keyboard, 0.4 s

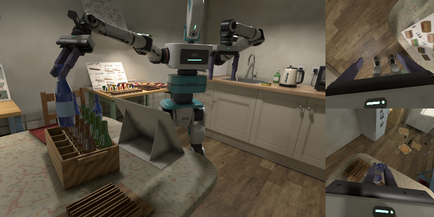R -355 84 665, -19 71 -68, -96 0 28, 27. L 328 122 1048, 0 100 0, -96 0 -27, 128. Base. Camera 1250, 1 28 96, 100 -4 0

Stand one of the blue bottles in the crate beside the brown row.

R> d7 f5 s7 q1 x27
